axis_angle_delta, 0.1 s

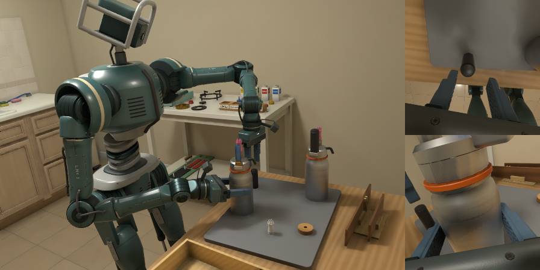R 449 34 104, 66 74 -16, 75 -66 0, 74. L 419 190 127, 0 -2 -100, -16 -99 2, 44. Base. Camera 909 -864 631, -52 79 -32, 85 53 -9

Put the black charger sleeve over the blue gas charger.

right position: 0.0 0.0 0.0; rotation: 0.07 1.00 -0.01 0.2; gripper: 6.6
left position: 0.0 0.0 -0.9; rotation: 0.82 -0.30 0.48 0.9
base: 0.0 0.0 0.0
